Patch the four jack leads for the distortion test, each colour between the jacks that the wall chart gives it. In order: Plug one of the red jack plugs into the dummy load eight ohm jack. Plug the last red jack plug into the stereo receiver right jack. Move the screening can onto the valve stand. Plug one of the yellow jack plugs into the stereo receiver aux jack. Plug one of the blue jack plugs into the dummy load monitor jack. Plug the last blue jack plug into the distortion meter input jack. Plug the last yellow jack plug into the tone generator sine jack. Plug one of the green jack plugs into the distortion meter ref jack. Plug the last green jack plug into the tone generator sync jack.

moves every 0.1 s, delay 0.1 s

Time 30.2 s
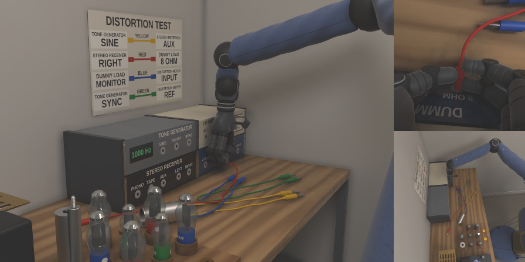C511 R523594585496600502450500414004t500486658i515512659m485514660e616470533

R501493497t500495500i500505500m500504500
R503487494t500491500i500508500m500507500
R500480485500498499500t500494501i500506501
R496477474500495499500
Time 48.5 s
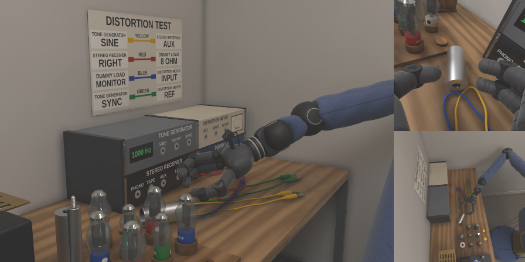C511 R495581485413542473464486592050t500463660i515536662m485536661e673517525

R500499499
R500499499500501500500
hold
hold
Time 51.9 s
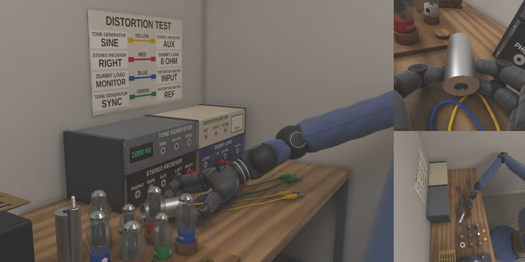C511 R487594483414539466458486590036t500470658i515530660m485529660e663526526

R501486500
R501487500
R501488500
R500492500
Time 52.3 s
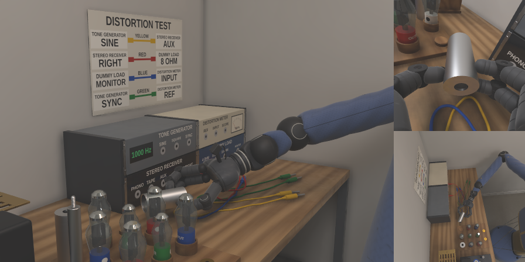C511 R487588484414539466458486590037t500470658i515530660m485529660e664523526

hold
hold
hold
R501494500501496498500
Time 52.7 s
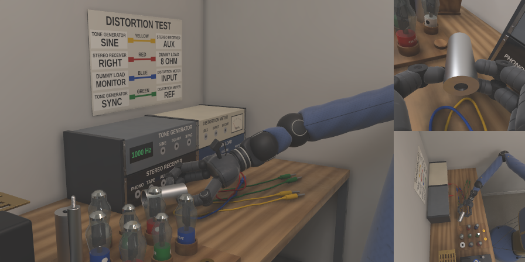C511 R487586484414539466458486590037t500470658i515530660m485529660e664523526

R502489501503492496500
R502482501504487493500i500491497m500492497
R502478502506482491500
R501475503508478489500t500510496i500490496
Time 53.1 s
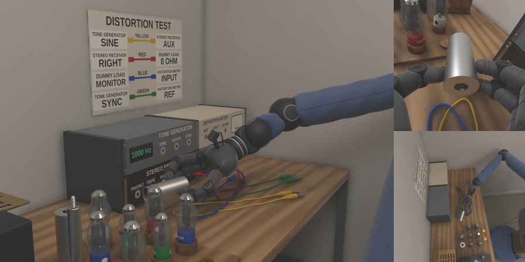C511 R488581485423546456445486582037t500470658i515530660m485529660e661518528

R501475502510475488500t500512495i500489496m500490496
R500478501512474488500
R498481499513473489500
R496484497514472490500
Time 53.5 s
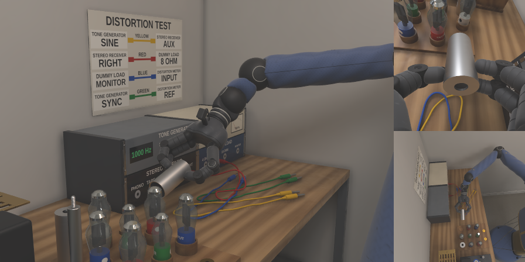C511 R489573486450564441417486555036t500470658i515530660m485529660e644503533

R495487496516471491500e424447500
R495489496517471493500e427444495
R495489496518472495500
R496490495518472496500
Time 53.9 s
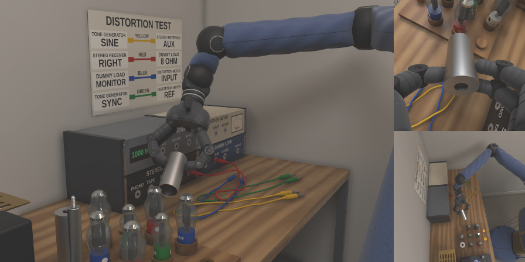C511 R488569485482580443402488513036t500470658i515530660m485529660e616483534

R496489495518471498500
R496491494518471501500
R496492494518471503500e459459480
R495493493517472504500e465462480
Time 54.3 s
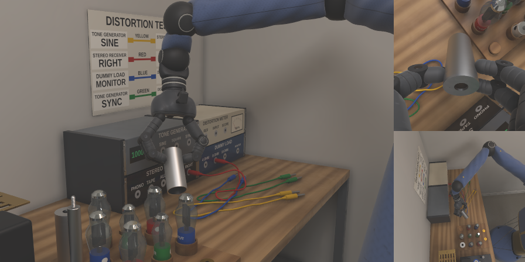C511 R487566484501591459404489474036t500470658i515530660m485529660e593464528

R493494492516472506500e473461480
R492496491515472508500e482467483
R491496490514472510500e489476487
R489499489513472512500
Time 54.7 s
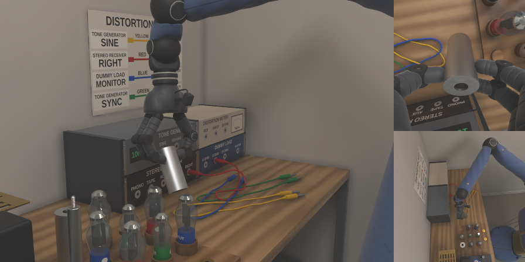C511 R483564481503599486428492431036t500470658i515530660m485529660e582447520

R488500489512472514500
R486501489509473515500
R485502487507472516500e513504506
R483504485506472516500e515509509
